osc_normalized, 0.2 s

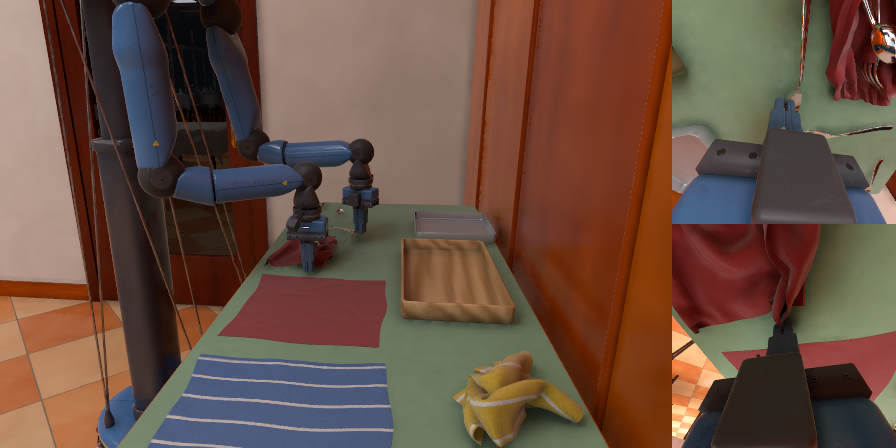R 367 -74 18, 0 0 -100, 100 1 0, 2. L 473 172 41, 0 0 -100, -92 38 0, 3. Base. Camera 597 -1183 468, -14 95 -29, 99 14 -1

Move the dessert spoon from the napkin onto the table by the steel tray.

[0.000, 0.000, 0.000, 0.000, 0.000, 0.000, 0.93, 0.033, 0.086, 0.071, -0.002, 0.006, 0.039, 0.90, 0.000, 0.000, 0.000]
